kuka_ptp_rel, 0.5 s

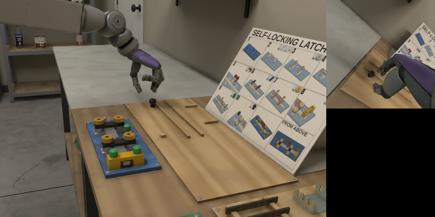R joints -80 79 209 -15 -45 24, 199 776 71, 0 0 -100, 45 89 0, 31, tips 15 24 122, 24 70 123, 7 70 123, -9 32 78, -18 32 70. Torso joints 705. Base. Camera 919 89 376, -64 68 -35, 72 69 3

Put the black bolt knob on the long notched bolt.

PTP_REL {A1 -0.25, A2 -0.07, A3 4.3, A4 -0.21, A5 0.00, A6 0.36}
GRIP(31.1)
